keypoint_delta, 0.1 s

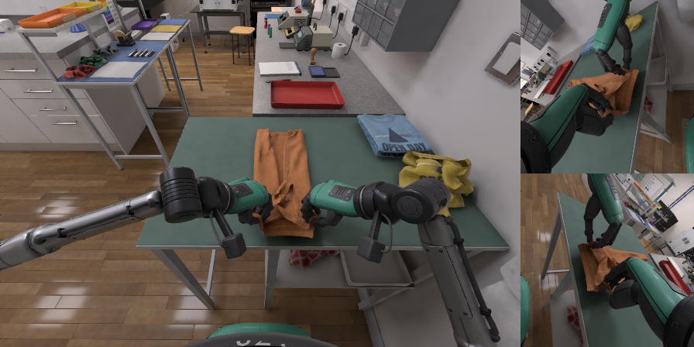R 124 428 239, -7 100 7, -75 -10 66, 0, tips 16 43 122, 21 58 125, 4 57 125, -12 54 122, -28 56 110. L -8 426 243, 8 99 6, -77 10 -63, 1, tips 17 -44 121, 22 -60 125, 4 -60 124, -12 -56 122, -28 -58 109. Base. Head 0 45. Camera 1376, 0 74 67, 100 0 0

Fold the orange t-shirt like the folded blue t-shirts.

R500497501499500498499500498t502514494i499488496m501496498r500500500l500500500 L500498500503500503496501498t501488495i499511496m500505498r500500500l500500500 B500500500 E500500
